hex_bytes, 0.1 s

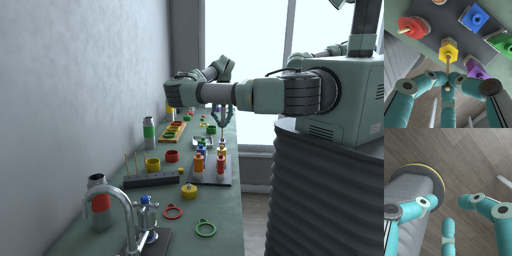R 466 337 1213, 0 100 -1, 99 0 17, 31, tips 0 -24 147, 20 12 146, -20 12 146. L 122 333 1068, -1 100 -2, -85 0 53, 2, tips 0 8 146, 8 -4 146, -8 -4 147. Base. Camera 546, -1 31 95, 100 2 0

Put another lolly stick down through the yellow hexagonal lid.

800800800800800800C958008008008008008008008008007FA7FF898800800800FFF800800800800800800800800800800800800
